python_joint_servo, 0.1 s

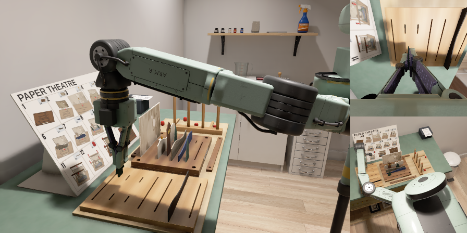R joints -65 104 82 73 79 102 80, 755 277 934, 0 0 -100, -100 0 0, 2. Torso joints 591. Base. Camera 466 799 1229, 26 -92 -31, -96 -27 0
arm.servo_j([-1.140, 1.816, 1.432, 1.275, 1.377, 1.772, 1.401])
arm.gripper.move(0.002)
torso.move(0.591)
base.move(0.000, 0.000, 0.000)

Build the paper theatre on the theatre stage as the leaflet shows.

arm.servo_j([-1.167, 1.846, 1.387, 1.427, 1.318, 1.791, 1.260])
arm.gripper.move(0.000)
